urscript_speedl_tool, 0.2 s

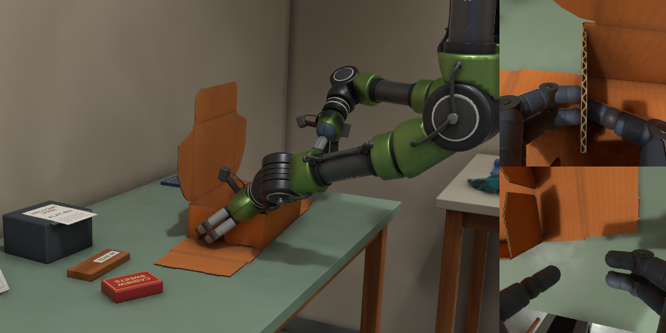R 167 378 1585, -21 96 -17, 35 24 91, 42, tips 0 -30 130, 12 29 130, -12 29 131. L -77 442 1327, -73 65 22, 32 4 95, 0, tips 0 7 127, 12 -9 132, -12 -8 128. Base. Camera 455, 1 22 98, 100 -3 0

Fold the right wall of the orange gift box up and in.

speedl(in_tool([0.198, 0.112, 0.078, 0.00, 0.01, -0.05]), a=5) # right
rq_move(170) # right
set_thumb([0.000, 0.000, 0.000]) # right
set_index([0.000, 0.000, 0.000]) # right
set_middle([0.000, 0.000, 0.000]) # right
speedl(in_tool([0.000, 0.001, 0.002, 0.00, 0.00, 0.00]), a=5) # left
rq_move(255) # left
set_thumb([0.000, 0.000, 0.000]) # left
set_index([0.000, 0.000, 0.000]) # left
set_middle([0.000, 0.000, 0.000]) # left
set_base([0.000, 0.000, 0.00])
